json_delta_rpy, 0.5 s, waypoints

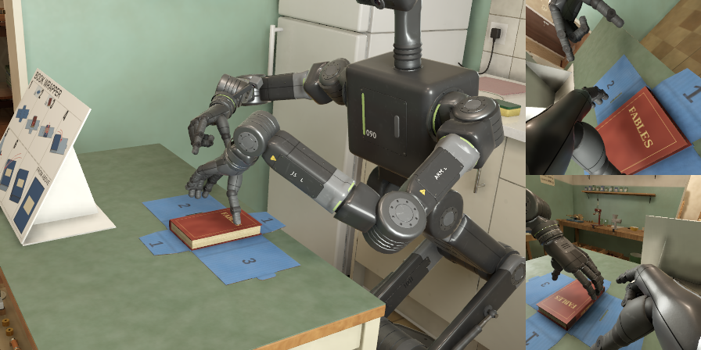R 477 -163 121, 18 61 -77, 93 15 34, 72, tips 15 -12 123, 15 106 124, 6 43 75, -10 40 66, -21 39 60. L 547 -14 54, 16 -1 -99, 0 100 -1, 96, tips 15 26 115, 21 -120 115, 4 -121 117, -13 -121 113, -28 -115 94. Base. Camera 1144 1033 589, -52 -78 -35, -84 54 5

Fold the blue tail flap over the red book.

{"right": {"position": {"x": 0.1, "y": 0.2, "z": 0.0}, "rotation": {"roll": 0.0, "pitch": 0.1, "yaw": 0.0}, "thumb": {"thumb_x": -0.1, "thumb_y": -0.2, "thumb_z": 0.5}, "middle": {"middle_x": 0.0, "middle_y": 0.0, "middle_z": -0.1}, "ring": {"ring_x": -0.1, "ring_y": 0.1, "ring_z": 0.0}, "little": {"little_x": 0.4, "little_y": -0.1, "little_z": -0.2}}, "left": {"position": {"x": -4.5, "y": 17.9, "z": 37.7}, "rotation": {"roll": -5.7, "pitch": 13.9, "yaw": 26.7}, "thumb": {"thumb_x": 0.0, "thumb_y": 0.2, "thumb_z": -0.1}, "index": {"index_x": 0.1, "index_y": 0.2, "index_z": 0.1}, "middle": {"middle_x": 0.0, "middle_y": 0.1, "middle_z": 0.0}, "ring": {"ring_x": 0.1, "ring_y": 0.1, "ring_z": 0.2}, "little": {"little_x": -0.5, "little_y": -2.1, "little_z": -2.0}}}
